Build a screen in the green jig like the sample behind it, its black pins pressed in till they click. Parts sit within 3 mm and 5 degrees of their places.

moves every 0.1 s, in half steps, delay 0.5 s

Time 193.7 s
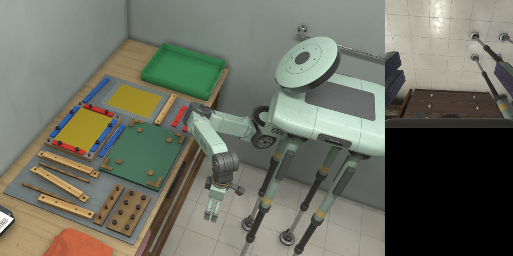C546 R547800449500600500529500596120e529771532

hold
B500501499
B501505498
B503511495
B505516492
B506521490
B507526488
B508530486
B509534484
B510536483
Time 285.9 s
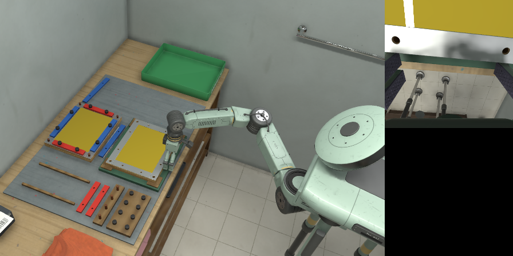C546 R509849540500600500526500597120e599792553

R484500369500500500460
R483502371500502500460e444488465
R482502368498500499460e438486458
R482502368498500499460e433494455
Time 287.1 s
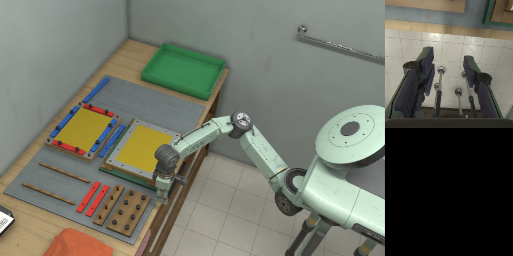C546 R501833477500600501527499596038e571781533

B501500500
B506497502
B514492505
B525487509
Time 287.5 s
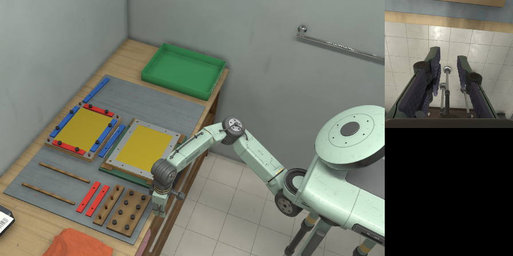C546 R499833463500600501527500596024e564781526

B534482512
B542478514
B549474516
B555471519
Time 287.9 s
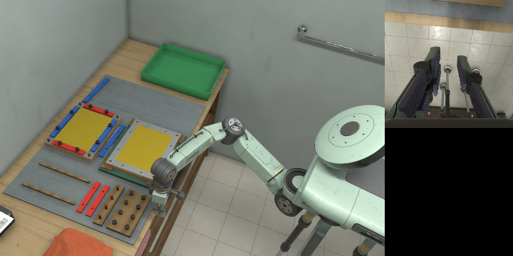C546 R499833464500600500527500596024e563782527

B557470520
B558470520
B559469521
B556471519
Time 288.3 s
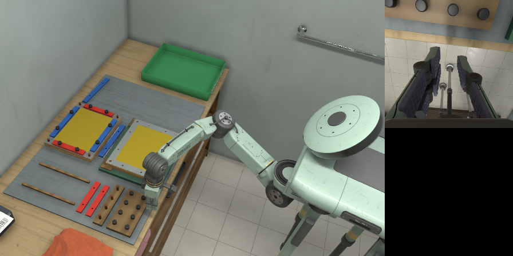C546 R490833471500600500523500597024e552782536

B553473518
B546477516
B539479514
B529484510
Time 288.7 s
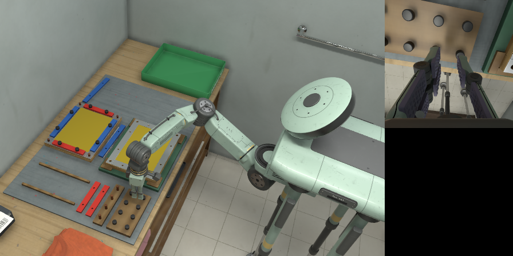C546 R474833483500600500518500598024e532782552

B520489507
B510495504
hold
hold
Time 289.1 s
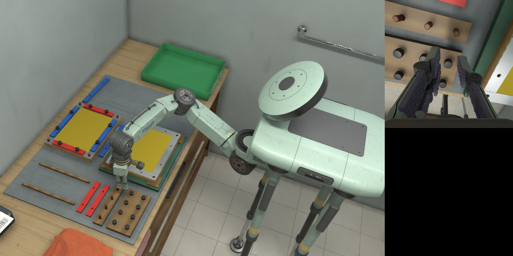C546 R458833494500600500512500599024e512782566

hold
hold
hold
hold
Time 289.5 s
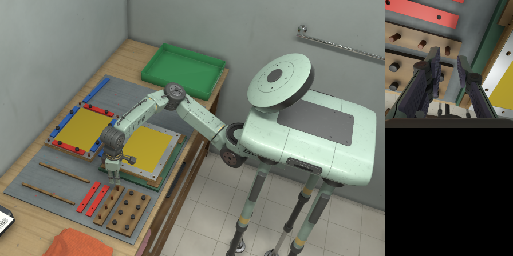C546 R451833498500600500510500600024e504782571

R503518499
R506538501
R506548501
R502546501
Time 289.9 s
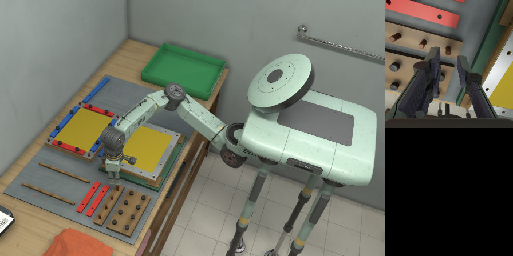C546 R451833498500600500510500600024e504782571

R502540501
R500530500e499506502
R501518498
hold
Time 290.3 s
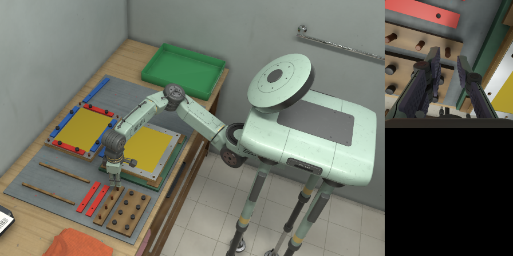C546 R452838498500600500510500600024e504784572

hold
R500498500500500500476
hold
hold
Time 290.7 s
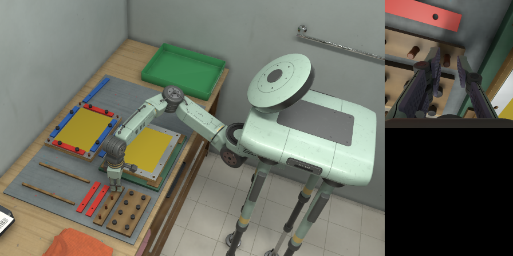C546 R452846498500600500510500599024e503787573

hold
hold
hold
hold
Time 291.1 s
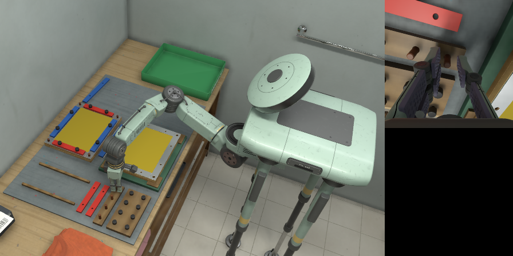C546 R452846498500600500510500600022e503787573

hold
R500496500
R500476500
R498452504
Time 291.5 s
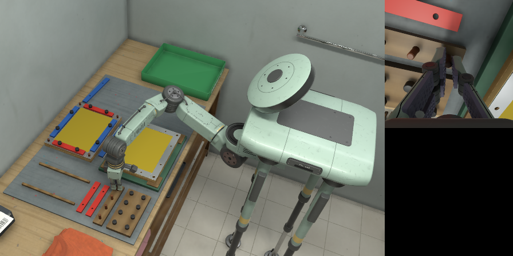C546 R452846498500600500510500600007e503787573

R493434521
R484428543
R475450568e524482524
R466476589e526492532
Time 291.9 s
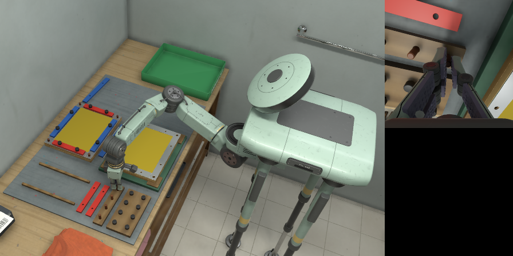C546 R452845498500600500510500600006e503787573

R464494597e524506536
R464502597e522510532
R469504583e518508526
R477504560
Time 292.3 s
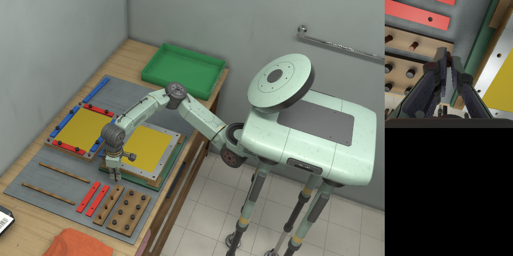C546 R450832504500600500510500600006e505783574

R488502530
hold
R500500500
hold
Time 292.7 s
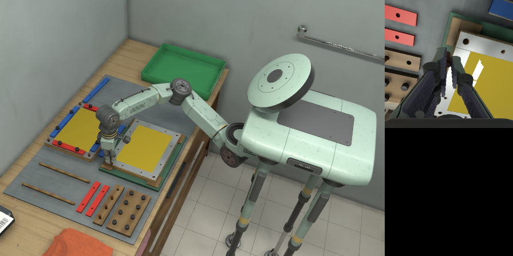C546 R443830525500600500510500600006e511783581

hold
R500508500
R499516502
R499520502
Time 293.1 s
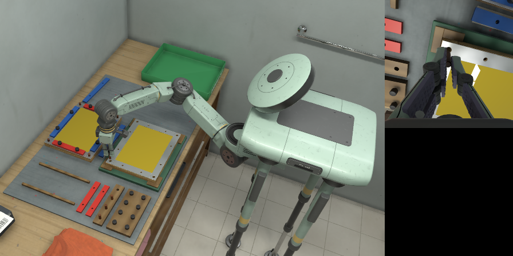C546 R441831530500600500510500600006e512784583

R500518500
R500514500
R500510500
R500508500
R501508498
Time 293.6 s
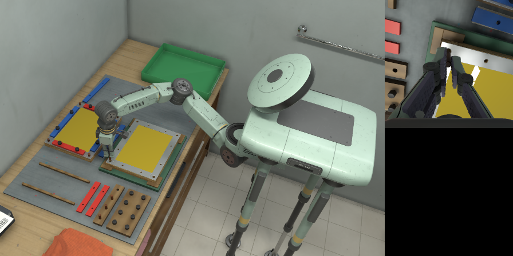C546 R440833531500600500510500600006e512785584

R501508498
R500510500
R500512500
hold
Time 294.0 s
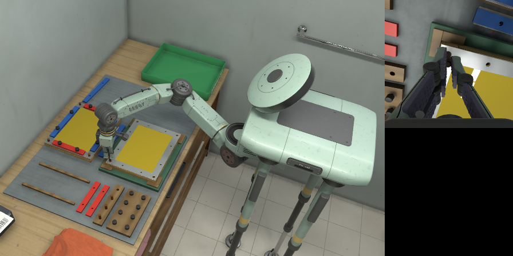C546 R440836531500600500510500600006e512787584

hold
hold
R500518500
R500526500
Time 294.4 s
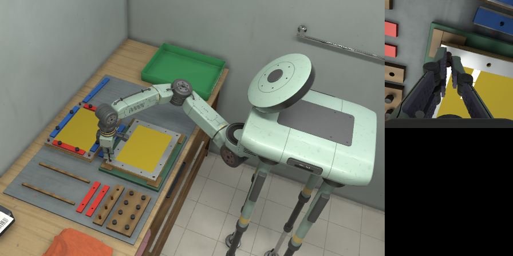C546 R440836530500600500510500600006e512787584

R500528500
R498530499e499506502
R501528498
R502528501
R503528504
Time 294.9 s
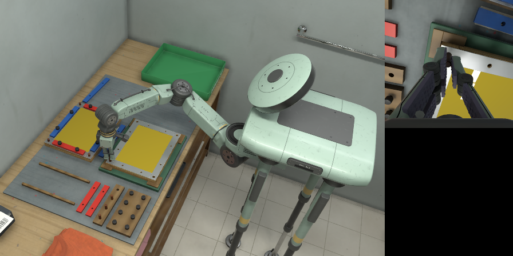C546 R441837530499600500510500600006e512788585

R500528504
R497526505
R495526502
R496526500
